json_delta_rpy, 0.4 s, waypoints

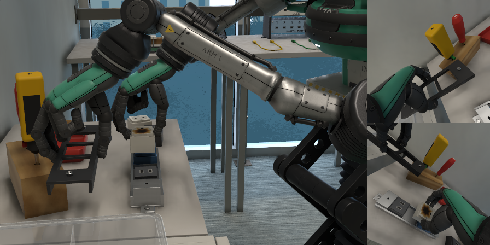R 469 -59 94, 1 0 -100, 97 -24 1, 40, tips 15 19 124, 24 74 125, 6 74 125, -10 41 57, -21 41 52. L 607 108 132, -1 -1 -100, -97 24 0, 51, tips 15 -14 124, 24 -80 125, 7 -80 125, -10 -43 56, -22 -42 51. Base. Camera 690 822 394, -31 -90 -30, -94 33 -1

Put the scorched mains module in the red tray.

{"right": {"position": {"x": 41.2, "y": -89.0, "z": 14.7}, "rotation": {"roll": 0.0, "pitch": 0.1, "yaw": 0.0}, "grip": 0.26, "thumb": {"thumb_x": 1.2, "thumb_y": 17.4, "thumb_z": -3.2}, "index": {"index_x": -1.0, "index_y": -10.3, "index_z": -1.8}, "middle": {"middle_x": 0.5, "middle_y": -8.8, "middle_z": -2.8}, "ring": {"ring_x": -0.4, "ring_y": 2.4, "ring_z": -1.4}, "little": {"little_x": 0.4, "little_y": -0.2, "little_z": 0.1}}, "left": {"position": {"x": -0.1, "y": -0.8, "z": 0.2}, "rotation": {"roll": 0.1, "pitch": 0.0, "yaw": 0.0}, "grip": 0.37, "thumb": {"thumb_x": 1.5, "thumb_y": -21.1, "thumb_z": -3.1}, "index": {"index_x": -0.8, "index_y": 10.0, "index_z": -1.0}, "middle": {"middle_x": 0.4, "middle_y": 11.5, "middle_z": -3.0}, "ring": {"ring_x": -0.3, "ring_y": 0.5, "ring_z": 0.5}, "little": {"little_x": 0.7, "little_y": 0.8, "little_z": 0.8}}, "base": {"forward": 0.1, "left": 0.0, "turn_left": 0.0}}
